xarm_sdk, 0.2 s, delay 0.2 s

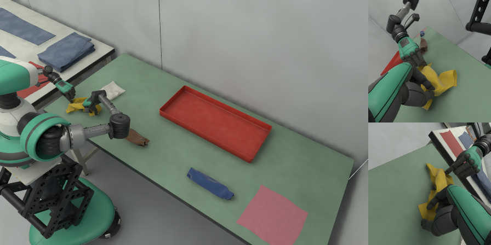R 426 69 16, 13 0 -99, -18 98 -2, 12, tips 15 28 125, 15 66 125, 6 44 74, -10 40 66, -21 39 59. L 403 234 31, 0 -32 -95, -1 95 -32, 0, tips 12 -43 123, 17 -53 126, 6 -45 63, -10 -43 56, -22 -42 51. Base. Camera -218 -1026 1274, 55 36 -76, 58 -82 3
right.set_servo_cartesian([425.9, 68.9, 16.3, -178.7, 7.2, -169.3])
right.set_gripper_position(107)
right.move_thumb(15.0, 27.5, 124.6)
right.move_index(15.3, 65.6, 125.4)
right.move_middle(6.4, 43.7, 74.2)
right.move_ring(-9.8, 40.0, 66.0)
right.move_little(-21.5, 39.1, 59.5)
left.set_servo_cartesian([403.3, 234.5, 30.7, -161.1, -0.1, -179.3])
left.set_gripper_position(0)
left.move_thumb(11.6, -42.9, 123.5)
left.move_index(16.8, -53.0, 126.1)
left.move_middle(6.5, -45.0, 62.6)
left.move_ring(-9.9, -43.1, 55.8)
left.move_little(-21.8, -41.7, 50.6)
base.move(0.0, 0.0, 0.0)

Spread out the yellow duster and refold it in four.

right.set_servo_cartesian([424.7, 67.8, 32.9, -178.5, 7.1, -170.8])
right.set_gripper_position(111)
right.move_thumb(15.1, 27.5, 124.8)
right.move_index(14.9, 66.2, 125.9)
right.move_middle(6.0, 43.9, 74.1)
right.move_ring(-10.0, 40.4, 65.9)
right.move_little(-21.1, 39.2, 59.9)
left.set_servo_cartesian([403.6, 234.5, 30.6, -161.1, -0.1, -179.3])
left.set_gripper_position(2)
left.move_thumb(19.9, -79.4, 102.3)
left.move_index(24.8, -12.6, 101.2)
left.move_middle(6.5, -44.7, 62.7)
left.move_ring(-10.1, -43.4, 55.7)
left.move_little(-21.5, -41.7, 50.6)
